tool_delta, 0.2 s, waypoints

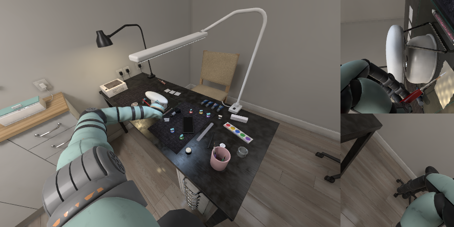R 424 448 3, 0 100 0, 71 0 70, 81, tips 13 -10 103, 18 89 104, 3 90 105. L -188 493 631, -63 64 44, -39 23 -89, 5, tips 13 -29 105, 20 -45 106, 5 -48 105. Base. Head 46 35. Camera 586, -8 66 74, 99 12 0

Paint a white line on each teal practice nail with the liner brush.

R500500500t500500500 L530510461498500501495t501489497i498507498m499504498 B500500500
